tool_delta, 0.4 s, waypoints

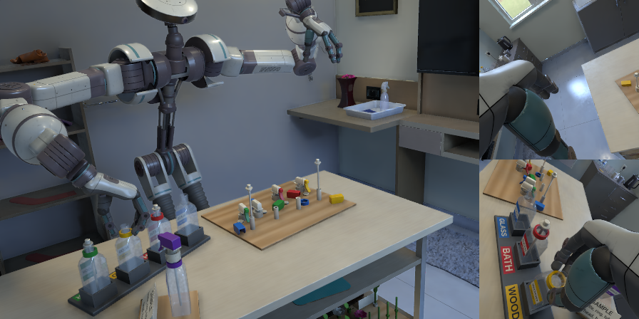R -348 500 1042, -2 100 1, 97 2 22, 31, tips 21 30 154, 34 81 155, 9 82 154. L 300 188 1769, 0 100 0, -68 0 73, 119, tips 21 14 152, 30 -130 154, 6 -130 154. Base. Camera 656, -3 31 95, 100 9 0

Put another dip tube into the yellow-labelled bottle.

R502503463499500501512t500496500i500507500m500507500 L500499500500500500500 B501501500
